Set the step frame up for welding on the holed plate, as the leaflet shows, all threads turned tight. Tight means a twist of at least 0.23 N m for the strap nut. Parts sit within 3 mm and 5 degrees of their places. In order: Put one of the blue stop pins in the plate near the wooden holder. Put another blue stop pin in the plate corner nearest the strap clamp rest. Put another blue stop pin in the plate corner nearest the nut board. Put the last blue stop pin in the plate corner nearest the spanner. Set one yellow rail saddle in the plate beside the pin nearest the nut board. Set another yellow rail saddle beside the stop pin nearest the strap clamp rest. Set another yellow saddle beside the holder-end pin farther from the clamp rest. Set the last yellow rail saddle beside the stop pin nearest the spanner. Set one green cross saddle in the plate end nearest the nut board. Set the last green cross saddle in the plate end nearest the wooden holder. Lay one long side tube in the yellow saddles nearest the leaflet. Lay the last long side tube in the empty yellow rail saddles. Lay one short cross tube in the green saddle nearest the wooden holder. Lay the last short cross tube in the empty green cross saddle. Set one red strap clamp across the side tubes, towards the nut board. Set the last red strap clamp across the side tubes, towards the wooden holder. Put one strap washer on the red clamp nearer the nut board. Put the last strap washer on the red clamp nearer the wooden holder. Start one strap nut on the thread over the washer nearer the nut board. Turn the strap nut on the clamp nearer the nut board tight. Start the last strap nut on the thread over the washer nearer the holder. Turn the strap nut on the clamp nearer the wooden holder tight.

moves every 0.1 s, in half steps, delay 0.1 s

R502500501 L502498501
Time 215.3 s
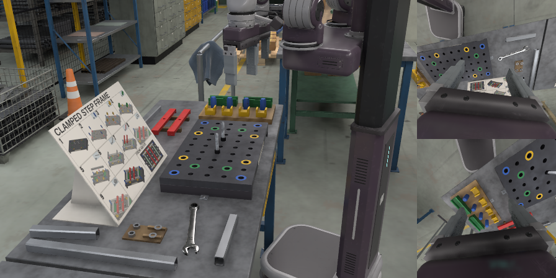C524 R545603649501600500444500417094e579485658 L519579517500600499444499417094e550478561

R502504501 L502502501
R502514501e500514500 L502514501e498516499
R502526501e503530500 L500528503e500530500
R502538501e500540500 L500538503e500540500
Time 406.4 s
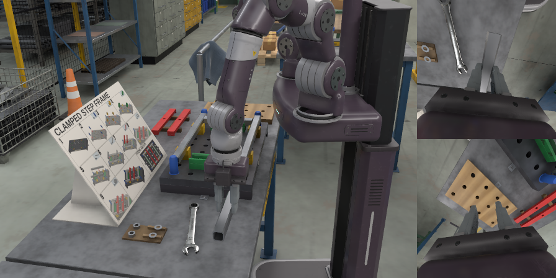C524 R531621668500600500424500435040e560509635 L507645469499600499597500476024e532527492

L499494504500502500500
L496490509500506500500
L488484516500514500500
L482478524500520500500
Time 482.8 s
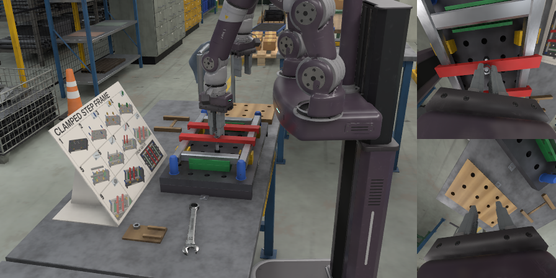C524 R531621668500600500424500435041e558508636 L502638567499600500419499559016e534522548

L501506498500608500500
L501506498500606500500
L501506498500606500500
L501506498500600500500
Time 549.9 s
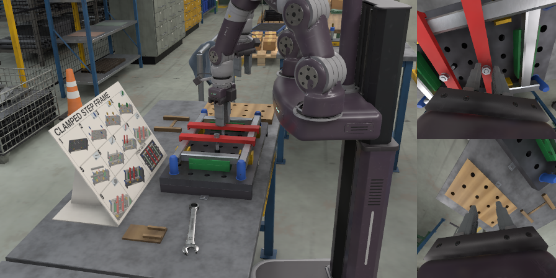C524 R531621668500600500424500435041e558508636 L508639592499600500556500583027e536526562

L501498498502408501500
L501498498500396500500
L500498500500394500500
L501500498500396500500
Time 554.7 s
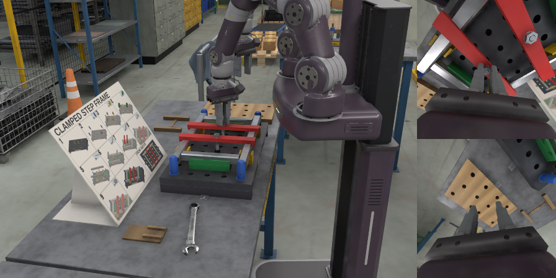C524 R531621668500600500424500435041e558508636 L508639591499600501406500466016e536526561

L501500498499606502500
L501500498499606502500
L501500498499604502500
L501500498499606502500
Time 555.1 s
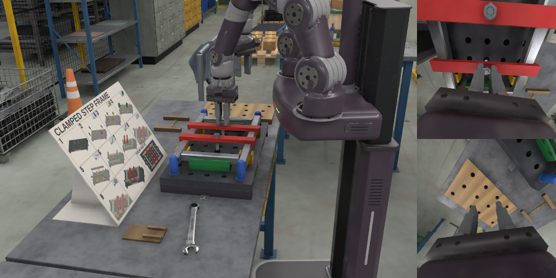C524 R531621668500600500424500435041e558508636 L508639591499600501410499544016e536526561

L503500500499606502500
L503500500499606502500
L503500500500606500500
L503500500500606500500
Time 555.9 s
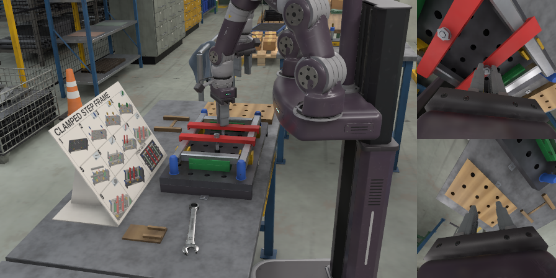C524 R531621668500600500424500435041e558508636 L508639592499600500464499593016e536526562

hold
L501498498500512500500
L501498498500524500500
L501498498500532500500
L501498498500534500500
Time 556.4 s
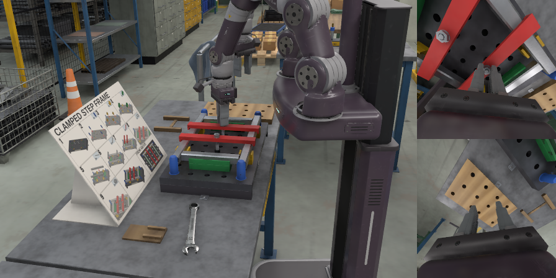C524 R531621668500600500424500435041e558508636 L508639592499600500471500596016e536526562

L501498498500534500500
L501498498500532500500
L501498498500522500500
hold
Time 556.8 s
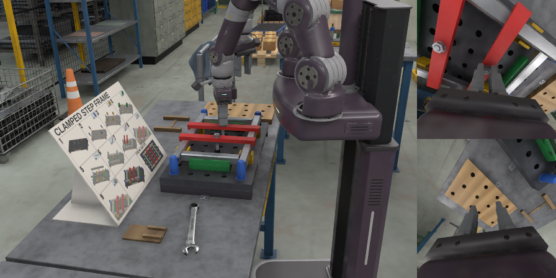C524 R531621668500600500424500435041e558508636 L508639592499600500493500600016e536526562

hold
L501498498500504500511
hold
hold
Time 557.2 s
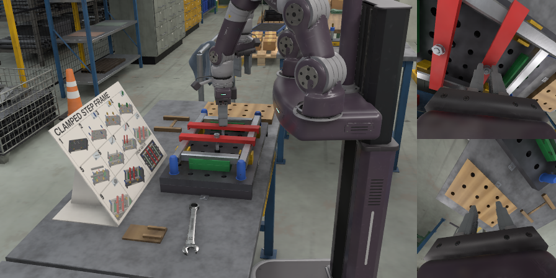C524 R531621668500600500424500435041e558508636 L508639592499600500496500600027e536526562

hold
hold
hold
L501492498
L501480498
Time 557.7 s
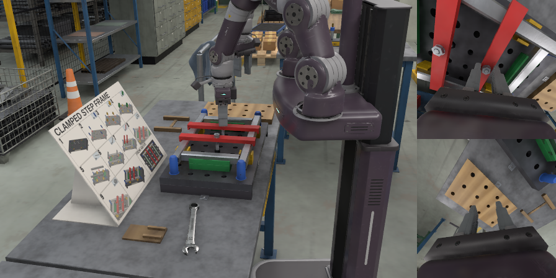C524 R531621668500600500424500435041e558508636 L508639592499600500497500600027e536526562

L502464497
L502450491500498500507
L500446470500492500500
L499448447500486500508
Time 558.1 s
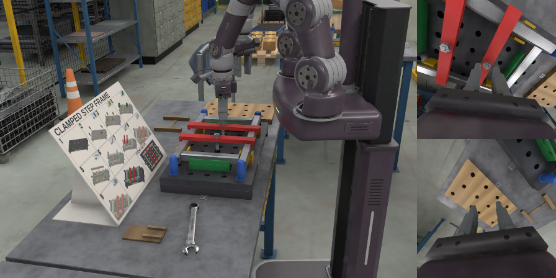C524 R531621668500600500424500435041e558508636 L508632591499600500497500600034e539522558

L499454434500484500500
L501458428500482500505
L501466438500484500500
L501472451498488499500
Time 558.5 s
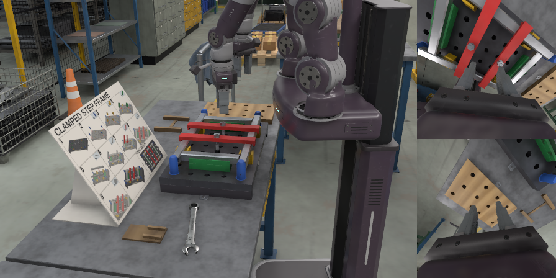C524 R531621668500600500424500435041e558508636 L508622578499600501485499599047e544514547

L499480464498490499500
L501488476498494499503
L501492486
L500496493500498500500
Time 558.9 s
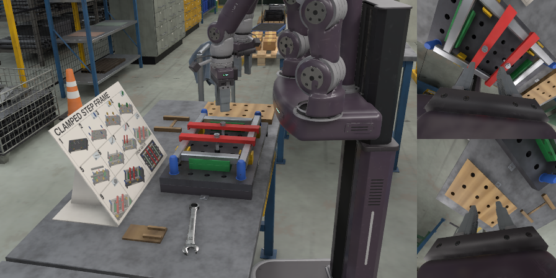C524 R531621668500600500424500435041e558508636 L508617570499600501478499597050e548511541

hold
hold
hold
hold
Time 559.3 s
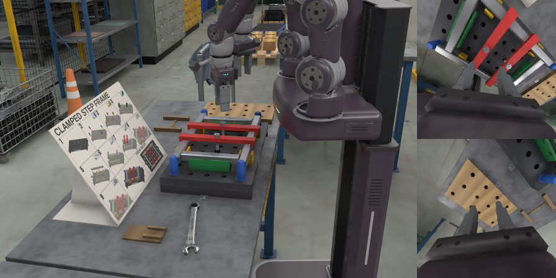C524 R531621668500600500424500435041e558508636 L507617569499600501477499597050e548511541

hold
hold
hold
hold
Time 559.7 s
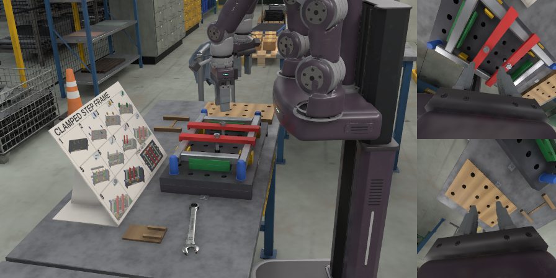C524 R531621668500600500424500435041e558508636 L507617569499600501477499597050e548511541

hold
hold
hold
hold
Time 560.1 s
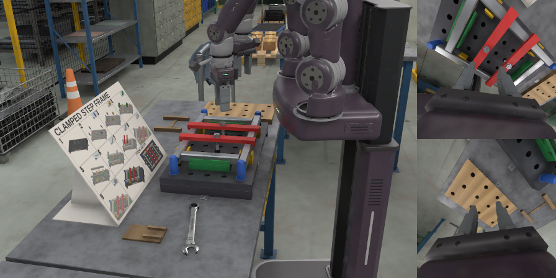C524 R531621668500600500424500435041e558508636 L507617569499600501477499597050e548511541

done
